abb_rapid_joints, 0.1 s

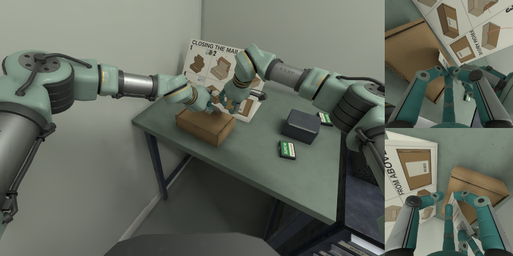R joints 89 27 -87 72 -132 88 75, 692 -167 133, 37 4 -93, -56 81 -19, 24, tips 0 -20 146, 17 10 147, -17 10 147. L joints 100 11 -116 82 -130 33 50, 681 -78 152, 59 -48 -65, 50 -41 76, 0, tips 0 8 146, 6 -4 145, -6 -4 145. Torso joints 432. Base. Camera 110 -3 571, 72 -2 -69, -2 -100 0
T_ROB_R: MoveAbsJ [88.5,26.5,-87.3,71.8,-132.2,88.3,74.6], vmax, fine, tool0;
T_ROB_R: g_MoveTo 23.7;
T_ROB_R: Set_thumb [0.0,-20.1,146.4];
T_ROB_R: Set_index [17.2,9.9,146.6];
T_ROB_R: Set_middle [-17.0,9.7,146.6];
T_ROB_L: MoveAbsJ [99.9,11.3,-116.3,81.8,-129.8,33.1,50.4], vmax, fine, tool0;
T_ROB_L: g_MoveTo 0.0;
T_ROB_L: Set_thumb [0.0,8.0,145.9];
T_ROB_L: Set_index [5.7,-4.0,144.6];
T_ROB_L: Set_middle [-6.1,-3.9,144.7];
Set_torso [431.6];
Set_base [0.0,0.0,0.0];

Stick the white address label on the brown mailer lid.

T_ROB_R: MoveAbsJ [88.3,25.7,-87.3,70.8,-132.3,88.1,74.6], vmax, fine, tool0;
T_ROB_R: g_MoveTo 23.6;
T_ROB_R: Set_thumb [0.0,-19.9,146.9];
T_ROB_R: Set_index [17.6,9.7,146.9];
T_ROB_R: Set_middle [-17.2,9.9,146.8];
T_ROB_L: MoveAbsJ [97.6,12.8,-115.5,83.9,-135.4,34.1,53.1], vmax, fine, tool0;
T_ROB_L: Set_thumb [0.0,-1.5,140.9];
T_ROB_L: Set_index [-3.9,2.0,138.6];
T_ROB_L: Set_middle [3.7,2.1,138.8];
